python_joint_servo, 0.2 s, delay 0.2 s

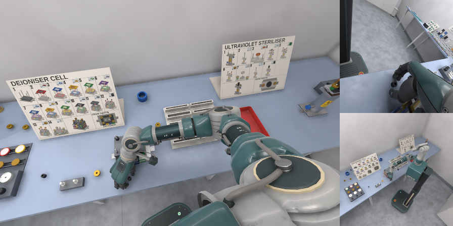R joints 43 29 -83 98 -101 58 118, 329 54 15, 1 -1 -100, -49 87 -1, 31, tips 15 24 124, 24 69 125, 6 70 125, -10 40 66, -22 39 60. Torso joints 807. Base. Head -27 55. Camera 117 -35 718, 51 -26 -82, -45 -89 0
arm.servo_j([0.744, 0.512, -1.447, 1.705, -1.768, 1.013, 2.067])
arm.gripper.move(0.031)
arm.move_thumb(0.015, 0.024, 0.124)
arm.move_index(0.024, 0.069, 0.125)
arm.move_middle(0.006, 0.070, 0.125)
arm.move_ring(-0.010, 0.040, 0.066)
arm.move_little(-0.022, 0.039, 0.060)
torso.move(0.807)
base.move(0.000, 0.000, 0.000)
head.move(-0.468, 0.961)

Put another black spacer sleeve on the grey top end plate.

arm.servo_j([0.743, 0.512, -1.447, 1.704, -1.768, 1.012, 2.065])
arm.gripper.move(0.019)
arm.move_thumb(0.015, 0.030, 0.124)
arm.move_index(0.024, 0.063, 0.125)
arm.move_middle(0.006, 0.064, 0.125)
arm.move_little(-0.021, 0.039, 0.059)
